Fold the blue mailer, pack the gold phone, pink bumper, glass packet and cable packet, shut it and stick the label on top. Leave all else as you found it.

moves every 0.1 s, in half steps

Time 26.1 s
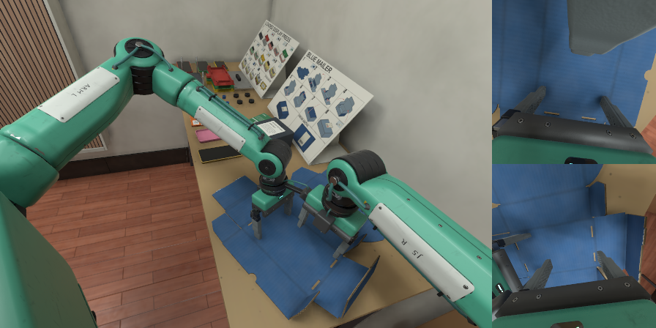C543 R552626323500600499568500427090e590566237 L532641345515598485426501432110e444556388

R484598521e493548529
R489580514e494538521
R495558509e496530514
R498542504
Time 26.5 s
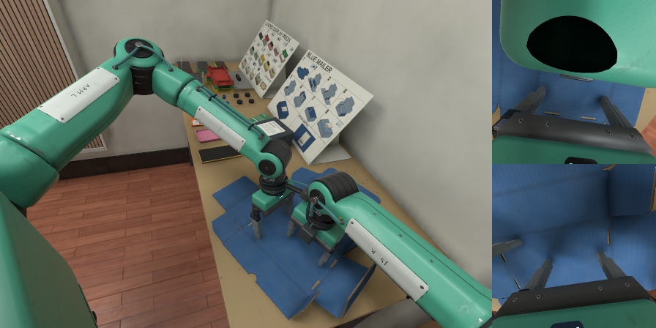C543 R549641326500600500569500427090e589574242 L532641345515598485426501432110e444556388

R498534501
R500532500
R500528500
hold
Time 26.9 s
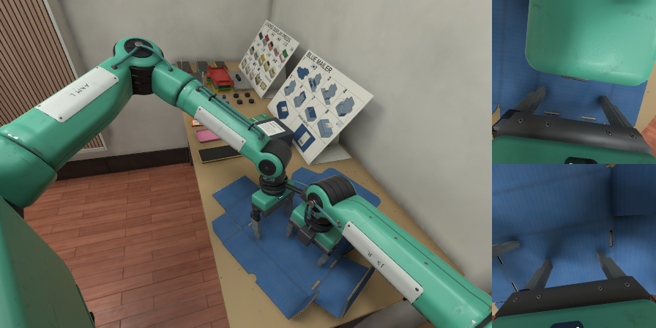C543 R549643326500600500569500427090e588575243 L532641345515598485426501432110e444556388

hold
L494512499500496503500
L487492500501492504500
L463470499502484509500
L438454496503474510500
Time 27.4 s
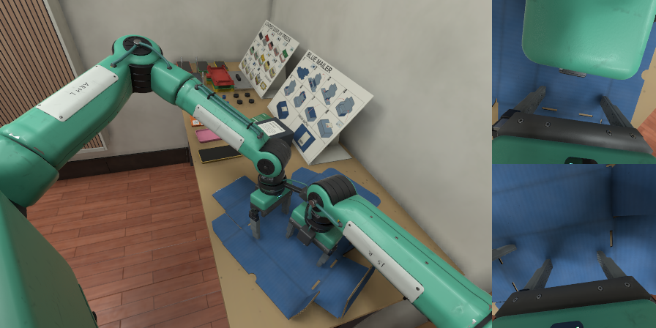C543 R549643326500600500569500427090e588575243 L529639345513598487430499428110e442554388

L417468493503466513500e451454503
L403492489501464514500e450466505
L396506486501462514500e448478506
L395510485501462514500e447482507
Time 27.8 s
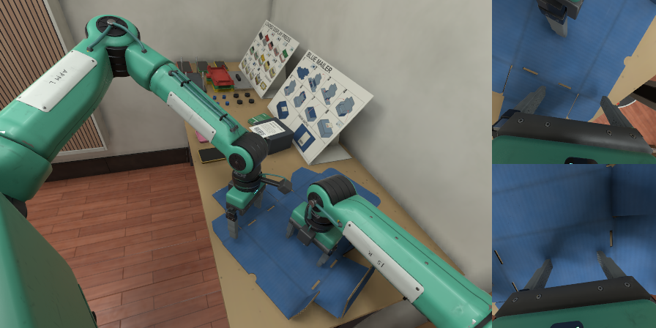C543 R549643326500600500569500427090e588576243 L510635343507599491451496413110e431546389

L395510485501462514500
L402510487501464514500
L424512489502472512500
L451518491502480509500
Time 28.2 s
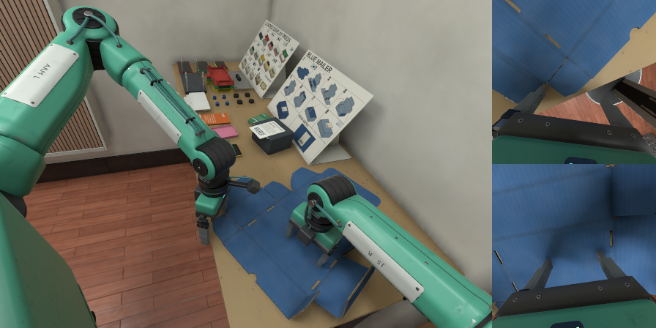C543 R549643326500600500569500427090e588576243 L490637340501600493474494404110e420545391

L478522492
L497524493
L510516487498500501500
L516506482e533496494
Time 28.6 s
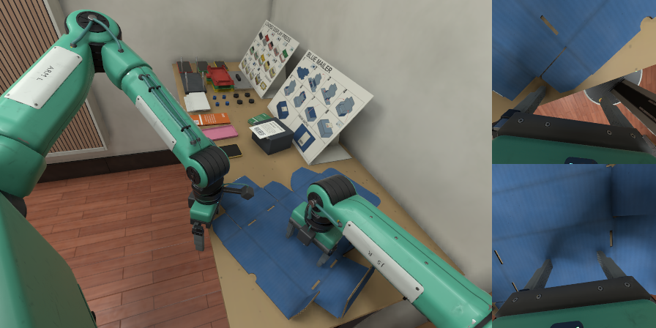C543 R549643326500600500569500427090e588576243 L488641338499600494479494402110e422546391

L514502486e523494494
L509496492e507496497
L508486494e497500500
L508476494e496494498
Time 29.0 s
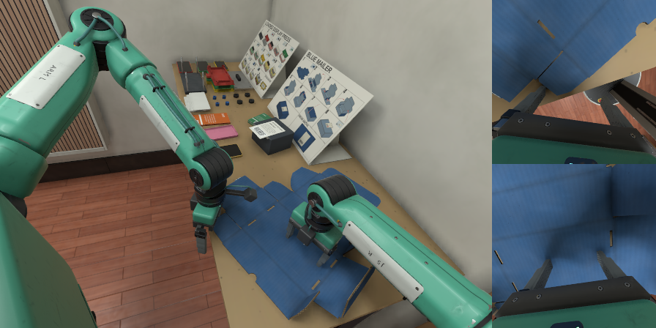C543 R549643326500600500569500427090e588576243 L489640337498600494481494402110e424544390

L511466488
L516458485
L527452473
L537454463
